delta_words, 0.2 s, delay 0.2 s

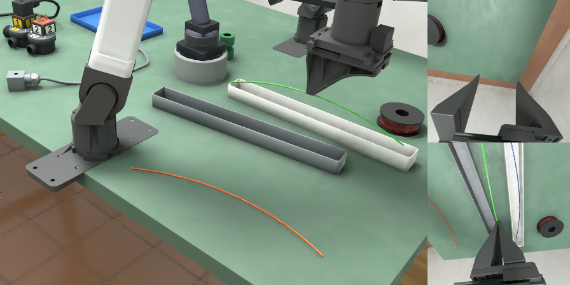R 163 348 688, 1 100 1, 58 -2 81, 2. L 495 305 881, 8 100 -1, 63 -4 78, 75. Camera 1264, 3 55 83, 100 -5 0

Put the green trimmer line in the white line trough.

R right 20 down 15 away 43 cw 1 tipleft 1 open 1 L right 0
